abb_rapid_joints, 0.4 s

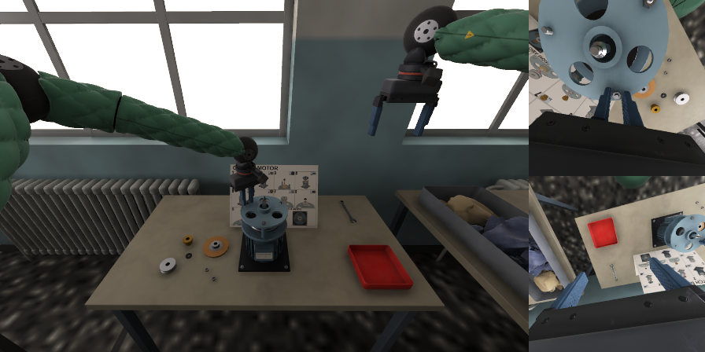R joints 133 60 -111 111 -65 98 -131, 663 -345 541, 0 0 -100, 0 100 0, 110. L joints 115 28 -124 104 107 -64 99, 758 63 239, 0 0 -100, -55 84 0, 20. Torso joints 682. Base. Head 0 30. Camera 154 -3 705, 86 0 -51, 0 -100 0
T_ROB_R: MoveAbsJ [132.7,59.6,-110.8,110.7,-65.1,98.2,-131.0], vmax, fine, tool0;
T_ROB_R: g_MoveTo 110.0;
T_ROB_L: MoveAbsJ [114.8,27.6,-124.3,104.1,107.0,-64.1,99.5], vmax, fine, tool0;
T_ROB_L: g_MoveTo 20.2;
Set_torso [681.5];
Set_base [0.0,0.0,0.0];
Set_head [0.0,30.1];

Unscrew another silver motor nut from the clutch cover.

T_ROB_L: MoveAbsJ [111.5,29.4,-119.8,103.9,104.2,-67.7,49.0], vmax, fine, tool0;
Set_head [-0.1,30.2];
